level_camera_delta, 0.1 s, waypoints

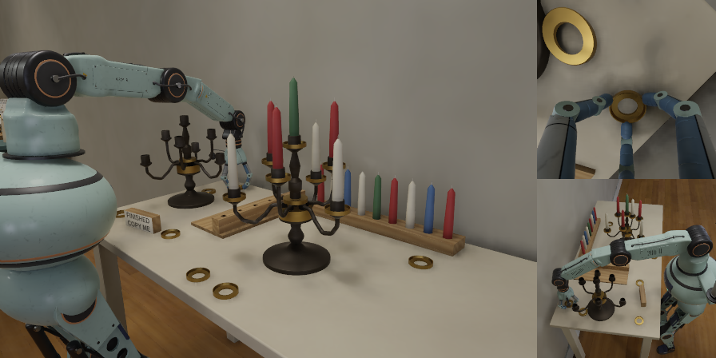R -138 438 1517, 1 100 0, 71 0 70, 48, tips 0 -31 146, 29 17 146, -27 16 146. Base. Camera 1172, -1 26 96, 100 3 0

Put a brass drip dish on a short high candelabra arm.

R500492500500500500486t500513496i484491495m516491494 B500500500
